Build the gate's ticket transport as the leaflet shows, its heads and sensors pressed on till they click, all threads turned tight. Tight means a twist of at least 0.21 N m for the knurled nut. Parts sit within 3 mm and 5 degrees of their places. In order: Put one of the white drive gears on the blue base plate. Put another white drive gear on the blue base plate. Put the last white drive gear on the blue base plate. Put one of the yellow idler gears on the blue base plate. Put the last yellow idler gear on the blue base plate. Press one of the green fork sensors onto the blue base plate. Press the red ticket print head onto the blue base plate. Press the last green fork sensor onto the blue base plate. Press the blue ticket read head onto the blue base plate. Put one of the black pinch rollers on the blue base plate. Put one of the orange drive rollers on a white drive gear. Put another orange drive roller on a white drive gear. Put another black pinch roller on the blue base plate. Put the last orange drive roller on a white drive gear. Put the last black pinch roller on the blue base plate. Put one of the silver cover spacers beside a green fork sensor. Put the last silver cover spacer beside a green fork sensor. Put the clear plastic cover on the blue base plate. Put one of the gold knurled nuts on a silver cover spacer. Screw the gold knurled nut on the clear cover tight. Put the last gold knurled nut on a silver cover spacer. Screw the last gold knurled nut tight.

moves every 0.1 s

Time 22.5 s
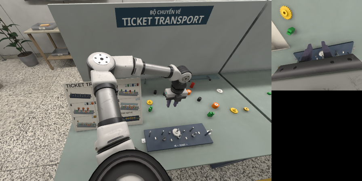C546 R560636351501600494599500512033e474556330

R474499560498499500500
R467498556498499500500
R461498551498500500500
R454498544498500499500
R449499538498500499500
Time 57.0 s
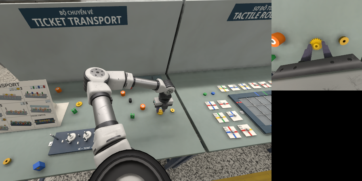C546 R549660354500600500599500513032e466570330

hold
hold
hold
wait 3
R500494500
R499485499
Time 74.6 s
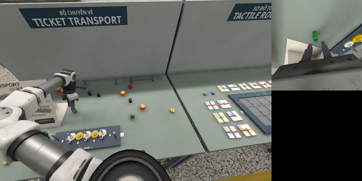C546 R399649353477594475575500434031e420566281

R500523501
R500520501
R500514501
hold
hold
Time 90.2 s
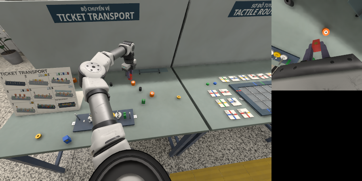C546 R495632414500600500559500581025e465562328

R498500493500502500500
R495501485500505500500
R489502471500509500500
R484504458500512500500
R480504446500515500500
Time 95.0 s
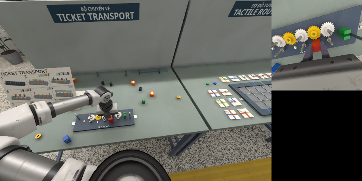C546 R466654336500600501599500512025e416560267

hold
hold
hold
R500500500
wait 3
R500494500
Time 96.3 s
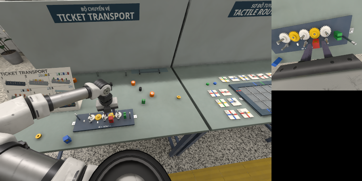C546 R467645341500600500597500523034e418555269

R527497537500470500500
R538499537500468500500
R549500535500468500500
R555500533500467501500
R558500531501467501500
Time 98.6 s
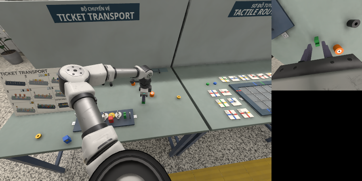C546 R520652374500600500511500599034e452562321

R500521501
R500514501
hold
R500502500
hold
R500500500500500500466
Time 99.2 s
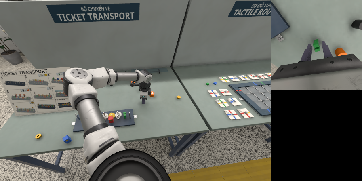C546 R520658375500600500511500599034e453565322

hold
hold
hold
hold
hold
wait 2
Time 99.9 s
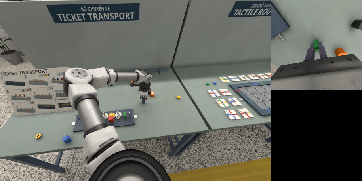C546 R520658375500600500511500599015e453565322

R500493500500501500500
R499484500500503500500
R496469498500506500500
R490458495500510500500
R478452490500515500500
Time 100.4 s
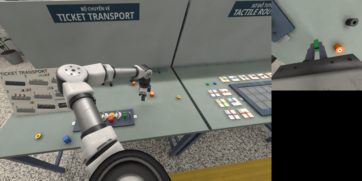C546 R519647374500600500520500598015e451559319

R464455485500518501500
R450467480500520500500
R442481476499520500500
R438492474499521500500
R438498474500521500500e464503450
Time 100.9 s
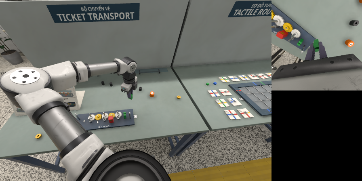C546 R494632364500600500552500586015e433550298

R437500475500521500500
R437501475500521500500
R438500475500521500500
R438501474500521500500
R437500474499521501500
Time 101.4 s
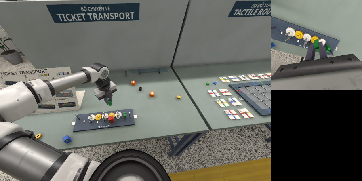C546 R461632351501600501579499561015e419553271

R437501475499521501500
R437504476500521500500
R439510476500521500500
R446520478500520500500
R456530482500519501500
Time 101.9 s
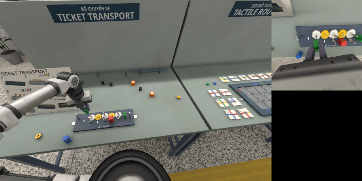C546 R430636339501600500596499529015e415558250

R472535489500515500500
R485534495500511500500
R495525499
R499516500501503501500
R500507500
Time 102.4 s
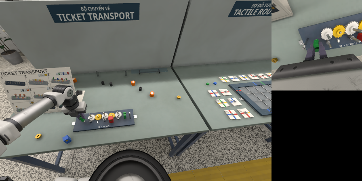C546 R422651335500600500599500512015e413567247

R500503499500500500500
R500500500
hold
hold
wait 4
R500501500
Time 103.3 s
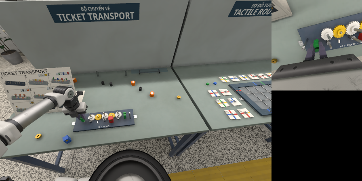C546 R422651335500600500599500512015e413567247

R499502500
R499503500
R499504500
R500505500
R500506500
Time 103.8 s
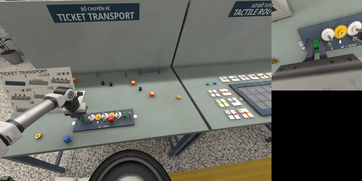C546 R422653335500600500599500512015e413568248

R500506500
R500506500
R500505500
R500506500
R500508500
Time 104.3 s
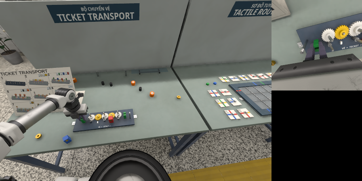C545 R421655336500600500599500512015e413569248

R500510500
R500511500
hold
R500512500
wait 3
R500513500
R500514500
R500515500
hold
hold
R500516500
R500517500
R500518500
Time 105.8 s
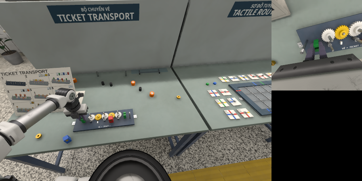C545 R421655336500600500599500512015e413569249

hold
hold
R500513500
R500508500
R500503500
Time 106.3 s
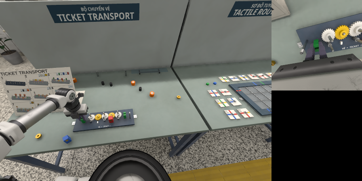C545 R422655336500600500599500512015e413569249

R500499500
hold
R500498500
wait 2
R500499500500500500510
R500499500500500500509
hold
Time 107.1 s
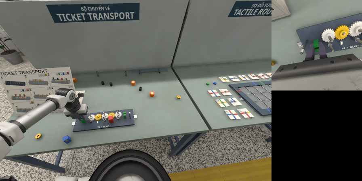C546 R422655335500600500599500512020e413568248

R500500500
hold
hold
hold
hold
R500494500
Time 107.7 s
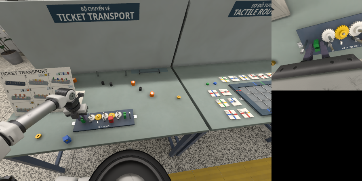C546 R422655335500600500599500512024e413569248

R499487499
R497479494500497500500
R495475485500493500500
R488478469500487500500e504488465
R481485455500483500518
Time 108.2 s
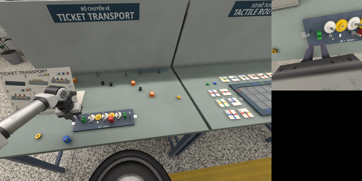C546 R418644327500600500597500525024e414563240

R479494449500481499500
R480499450500480499500
R483503458500481500500
R487506467499483500500
R492508481499489500500
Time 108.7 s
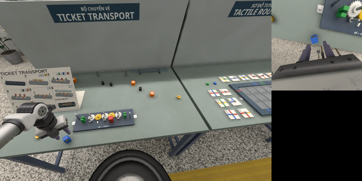C546 R409645305500600500584500554042e419560219

R496508491500494500500
R499506498
hold
hold
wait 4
R499503501500498500500
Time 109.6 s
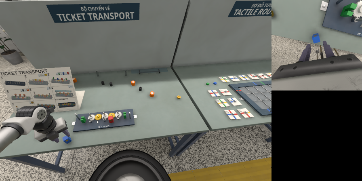C546 R409647304500600501582500557042e420561217

R498507503500496500500
R497513505499496500500
R496517506499497500500
R498520504
R499518501
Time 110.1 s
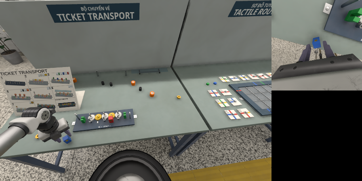C546 R407653306500600499579500561042e418564220

R500514500501500500500
R500508500
R500504500
hold
hold
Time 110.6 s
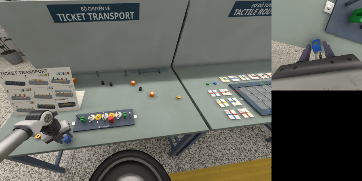C546 R407658306500600500579500561042e418567221

R500500500500500500460
R500500500500500500460
R500500500500500500460
R500500500500500500465
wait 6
R500494500500501500500
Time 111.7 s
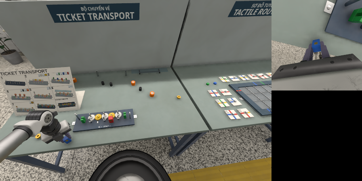C546 R407658306500600500579500561025e418567221

R501487500500502500500
R503474502500506500500
R508464505500509500500
R517458512499511500500
R528460520499512500500
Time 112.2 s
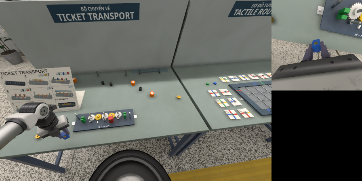C546 R411644309500600500586500552025e419559221

R539471529500513500500
R546484533500514500500
R549497536500513500500
R549506536500513499500e491507544
R543517531500513499500e492514542
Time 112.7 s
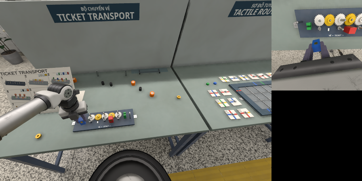C546 R433637325500600500595500530025e416555238

R534525525500513500500
R522529516501511500500
R512528509501509500500
R504522503
R501514501500502500500
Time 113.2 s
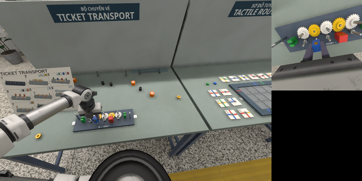C546 R444650333500600500599500513025e414563251

hold
R499502500
hold
hold
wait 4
R500501501
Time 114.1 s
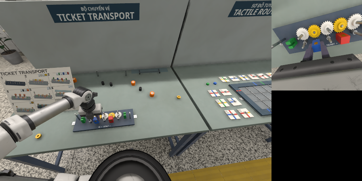C546 R444651333500600500599500513025e414564251

R500503501
R500505501
R500505500
R500505500
R500506500
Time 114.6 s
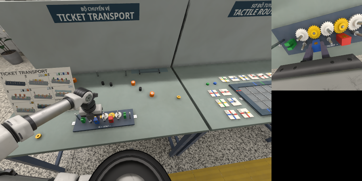C546 R444653333500600500599500513025e414565252

R500507500
R500509500
R499511500
R499512500
R499514500
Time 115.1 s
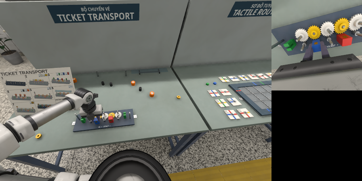C545 R444655334500600500599500513025e413566253

R500514500
hold
hold
R499508500
R500505500
R500501500
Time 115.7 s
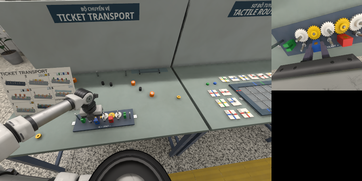C546 R444655333500600500599500513025e413566252

R500499500
R500498500
hold
hold
R500499500500500500510
R500499500500500500509
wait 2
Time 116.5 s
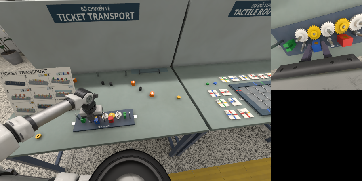C546 R444654333500600500599500513035e414566252

hold
hold
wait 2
R500495500
R500488500
R501480504
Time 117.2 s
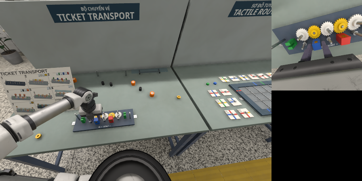C546 R444651333500600500599500513034e414564252

R503476510
R507480523
R513487536500501500504
R521494545
R529498548
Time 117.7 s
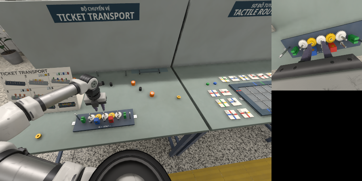C546 R451644349500600500599500512038e416561264

R536500547
R541500546
R544500545
R547500544
R548500542
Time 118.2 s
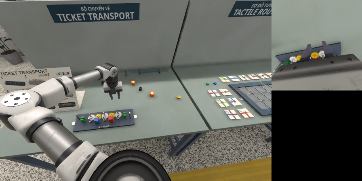C546 R473644372500600500599500512038e426564293

R548499542
R548499541
R549500541
R549501541
R548501540
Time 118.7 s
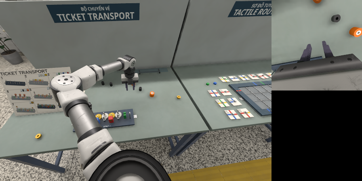C546 R498644393500600499599500512038e445568317

R545502537
R541505534
R532509527
R523512520
R512512511
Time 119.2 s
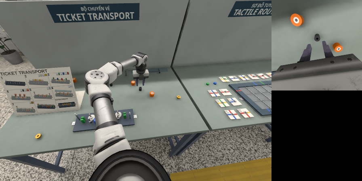C546 R516648406500600499599501512038e466573330

R505510505
R500506502
hold
hold
hold
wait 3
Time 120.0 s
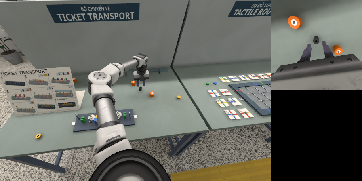C546 R516650407500600500599500512038e468575331

R499505501
R499511502
R499519502500500499500
R500523502
R500520501
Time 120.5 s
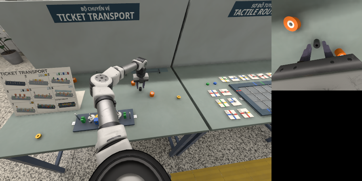C546 R516658408500600500599500512038e469579331

R501513500
R500505500
hold
hold
R500500500500500500462
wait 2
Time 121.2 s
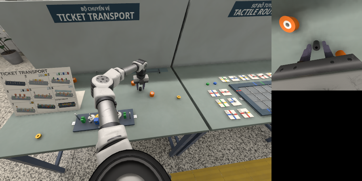C546 R516660408500600500599500512038e469581332

hold
hold
hold
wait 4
R500494500
R499487499
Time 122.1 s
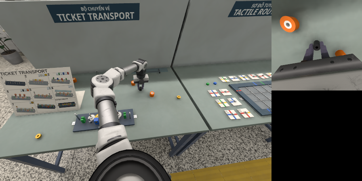C546 R516659408500600500599500512023e469580332

R497475495
R494466489
R487462477
R480466464e460476477
R473476453e452481469
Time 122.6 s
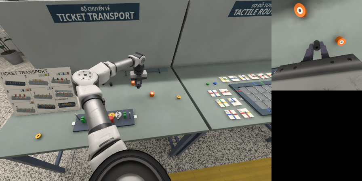C546 R510642397501600501599499512023e458570326

R470486447
R469495445499500501500
R470498444
R470500444
R469500444
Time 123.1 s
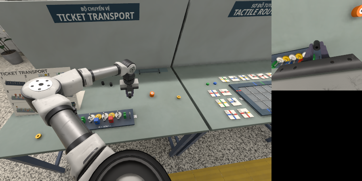C546 R496640372500600501599500512023e435563305

R469500444
R470500445
R473501450
R476503456
R480505464
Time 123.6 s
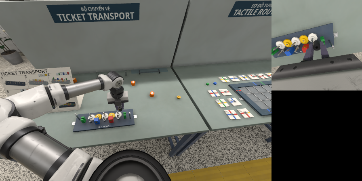C546 R480640345500600501599500512023e421558281

R485506473
R492507484
R496507493499500500500
R499505498
hold
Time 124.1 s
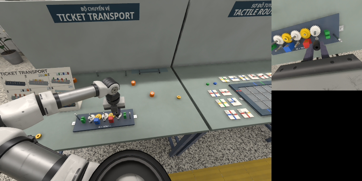C546 R477643339500600500599500512023e418559273

R500500500
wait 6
R501501501
R501503502
R500505501e498507500
R500505500
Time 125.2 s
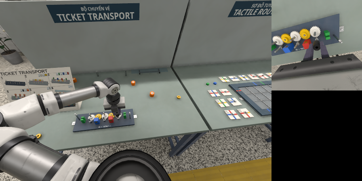C546 R477644339500600500599500512023e418560273

R500505500
R500506500
R500506500
R500506500
R500505500
